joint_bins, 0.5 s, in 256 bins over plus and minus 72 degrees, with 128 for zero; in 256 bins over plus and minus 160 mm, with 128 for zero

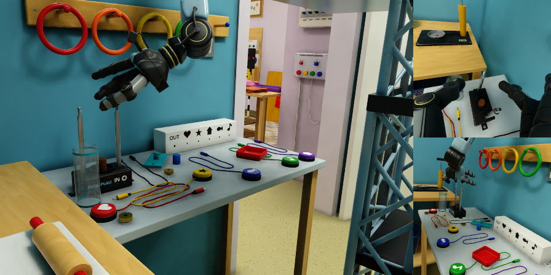R joints 0 65 19 134 146 58 -127, 528 338 246, 42 73 -54, 90 -43 11, 71, tips 0 -48 176, 30 124 157, 0 46 178, -30 125 157. Torso joints 774. Camera -216 812 370, 63 -73 -25, -75 -66 3

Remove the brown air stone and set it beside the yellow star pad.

130 146 122 115 120 132 126 119 128 128 128 128 128 128 128 128 128 128 128 128 128
